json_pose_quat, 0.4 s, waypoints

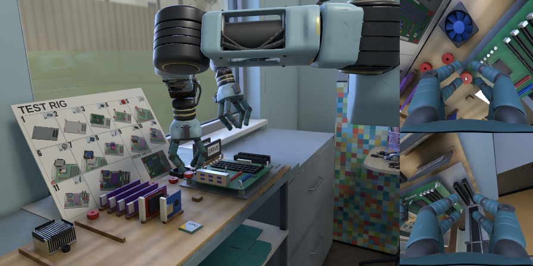R 491 -141 133, -35 14 -93, -38 -92 0, 23, tips 19 -20 131, 19 19 131, -19 19 131, -19 -19 131. L 514 110 64, 4 -5 -100, -76 -65 1, 14, tips 18 15 131, 19 -15 131, -19 -15 131, -19 24 134. Base. Camera -4 783 342, 56 -80 -22, -82 -56 -5
{"right": {"position": [0.491, -0.141, 0.133], "rotation": [0.037, -0.963, 0.191, 0.188], "gripper": 0.023, "thumb": [0.019, -0.020, 0.131], "index": [0.019, 0.019, 0.131], "middle": [-0.019, 0.019, 0.131], "ring": [-0.019, -0.019, 0.131]}, "left": {"position": [0.514, 0.110, 0.064], "rotation": [0.016, 0.909, -0.415, 0.027], "gripper": 0.014, "thumb": [0.018, 0.015, 0.131], "index": [0.019, -0.015, 0.131], "middle": [-0.019, -0.015, 0.131], "ring": [-0.019, 0.024, 0.134]}, "base": [0.000, 0.000, 0.000]}

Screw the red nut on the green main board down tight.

{"right": {"position": [0.490, -0.141, 0.133], "middle": [-0.019, 0.019, 0.130], "ring": [-0.019, -0.018, 0.130]}, "left": {"position": [0.520, 0.125, 0.064], "rotation": [-0.002, 0.997, 0.073, 0.034], "thumb": [0.018, 0.014, 0.131], "index": [0.019, -0.013, 0.130], "middle": [-0.019, -0.014, 0.131], "ring": [-0.019, 0.013, 0.130]}}
